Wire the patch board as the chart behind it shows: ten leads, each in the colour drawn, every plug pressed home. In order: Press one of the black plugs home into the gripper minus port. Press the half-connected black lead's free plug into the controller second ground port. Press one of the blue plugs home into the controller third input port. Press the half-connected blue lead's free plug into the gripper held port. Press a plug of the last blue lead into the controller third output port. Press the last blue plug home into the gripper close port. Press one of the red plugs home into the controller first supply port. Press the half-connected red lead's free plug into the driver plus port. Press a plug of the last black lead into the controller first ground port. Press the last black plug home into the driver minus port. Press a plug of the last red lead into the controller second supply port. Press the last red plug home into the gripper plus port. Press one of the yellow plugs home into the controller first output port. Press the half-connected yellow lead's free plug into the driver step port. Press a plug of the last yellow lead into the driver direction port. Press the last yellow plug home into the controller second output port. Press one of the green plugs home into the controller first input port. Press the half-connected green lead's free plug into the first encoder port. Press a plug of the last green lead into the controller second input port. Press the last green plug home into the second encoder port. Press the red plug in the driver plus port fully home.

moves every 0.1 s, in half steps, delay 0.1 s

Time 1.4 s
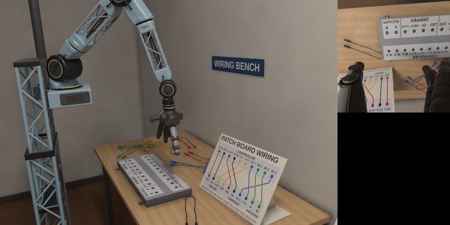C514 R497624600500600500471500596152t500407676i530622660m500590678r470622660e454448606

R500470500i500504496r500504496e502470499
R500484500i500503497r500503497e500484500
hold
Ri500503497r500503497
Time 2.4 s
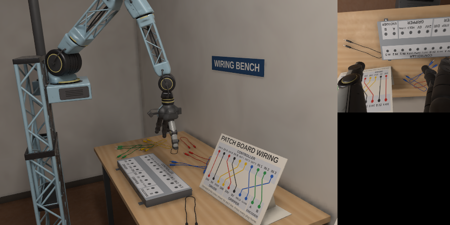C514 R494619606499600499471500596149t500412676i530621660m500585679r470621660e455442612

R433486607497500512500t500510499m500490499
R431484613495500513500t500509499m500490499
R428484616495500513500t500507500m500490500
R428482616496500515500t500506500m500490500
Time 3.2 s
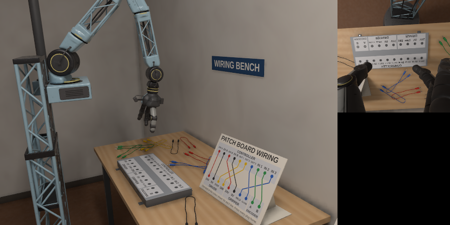C514 R467613650483598494470500596107t500430676i530621660m500560678r470621660e452433648

R448490581498500510500t500509499m500488498
R463492560500500509500t500509500m500488493
R474494542501500506500t500509500m500489488
R485496526t500509500m500490485
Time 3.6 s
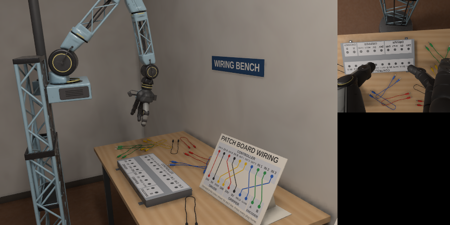C514 R456611667477597492471501596082t500439676i530621660m500545675r470621660e448432661

R492498512501500502500t500509500m500490489
Rt500509497m500490494
Rt500510491m500490498
Rt500511487m500490500
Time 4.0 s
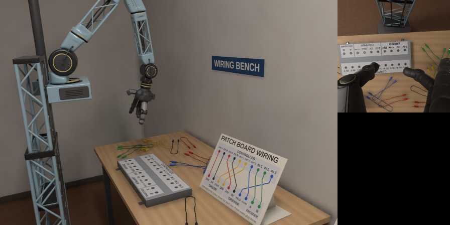C514 R454610671475597492471500596059t500449676i530621660m500532661r470621660e448431663

Rt500511485m500490500
Rt500510489m500495500 B500500497
Rt500509494m500496500 B500500490
Rt500507499 B500500481
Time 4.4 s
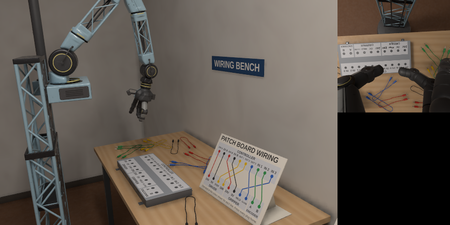C514 R454610671475597493471500596033t500464660i530621660m500521660r470621660e448432662

Rt500506501m500498500 B500500473
R501500497t500505501 B500500466
Rt500507500 B500500459
B500500452
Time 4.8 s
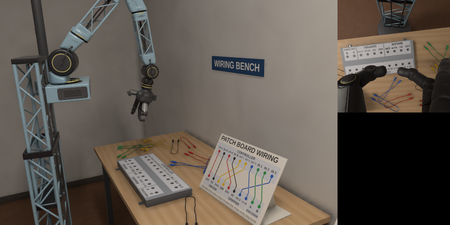C514 R456610662475597495479500598023t500472658i530621660m500519660r470621660e450432652

Rt500505500 B500500445
Rt500500499m500499499 B500500439
R499500498t500502498i500502498m500495497r500502498 B500500434
Rt500502500i500504496m500500499r500504496 B500500430
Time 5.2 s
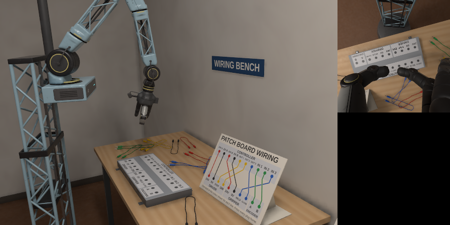C514 R458610647474597498493500600018t500477658i530621660m500518660r470621660e451432640

R499500498t500502500i500504497m500498500r500504497 B500500426
Rt500504499i500501499m500496499r500501499 B500500423
Rt500501500i500505496m500502501r500505496 B500500421
Ri500503497r500503497 B500500420
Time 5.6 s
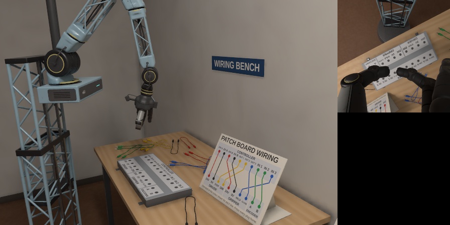C514 R458610623474597504515500599013t500479657i530622659m500515659r470622659e449432618

Ri500502498r500502498 B500500419
Ri500501499r500501499 B500500419
Ri500503497r500503497 B500500420
B500500422
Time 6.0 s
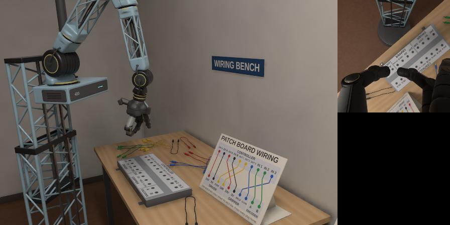C514 R451610599476597510538500593015t500479658i530622659m500518660r470622659e441432596

B500500425
B500500429
B500500433
B500500438
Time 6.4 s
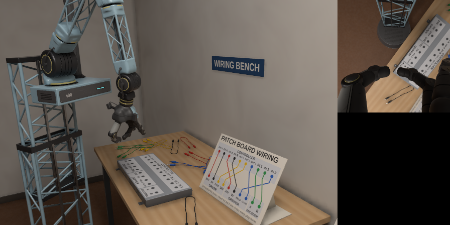C514 R440610578479597515557500582015t500479657i530622659m500518660r470622659e430432577

B500500444
B500500450
B500500457
B500500464
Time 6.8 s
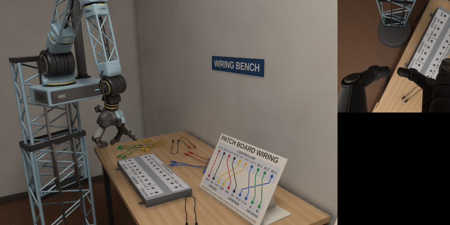C514 R427610563482597519571500570015t500479657i530622659m500518660r470622659e416432563

B500500471
R503500501 B500500479
B500500487
B501500495
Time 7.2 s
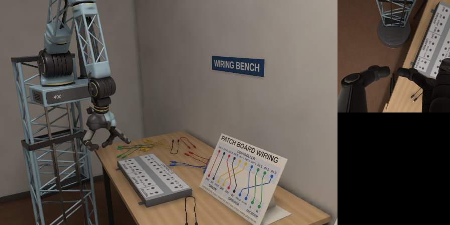C514 R421610557483597520576500565015t500479657i530622659m500518660r470622659e411432559

B509500499
B523500501
B538500501
R505502496 B550500501
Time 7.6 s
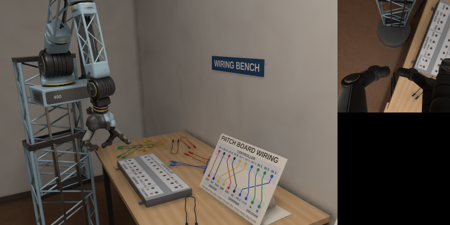C514 R423610554484597520577500564015t500479657i530622659m500518660r470622659e413432556

B557500500
B559500500
B557500500
B552500500
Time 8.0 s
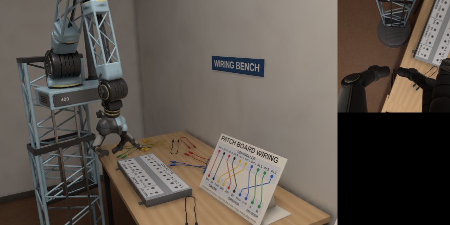C514 R438610536484597520577500564015t500479657i530622659m500518660r470622659e428432538

B541500500
B526500500
B511500501
B502500504
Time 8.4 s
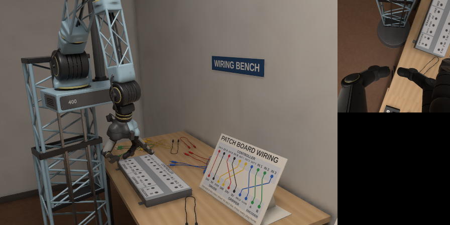C514 R450610522483596520577500564015t500479657i530622659m500518660r470622659e440432525

B500500510
B500500518
B500500526
R501500502 B499500534
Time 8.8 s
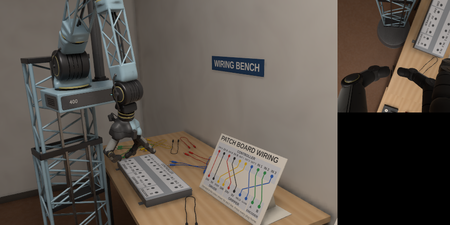C514 R452610524483597520575500566015t500479657i530622659m500518660r470622659e442432526

B499500540
B500500546
B500500552
B500500558
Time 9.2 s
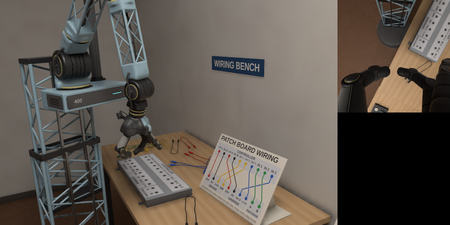C514 R461610533481597517567500574015t500479657i530622659m500518660r470622659e450432534

B500500563
R501500502 B500500568
B500500572
B500500575
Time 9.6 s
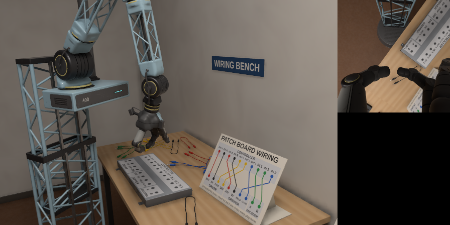C514 R472610549478597514552500585015t500479657i530622659m500518660r470622659e462432548

B500500578
B500500580
B500500581
B500500581
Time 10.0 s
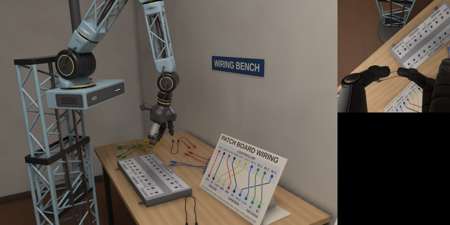C514 R482610571475597508532500595015t500479657i530622659m500518660r470622659e473432568

B500500582
B500500581
B500500580
B500500577
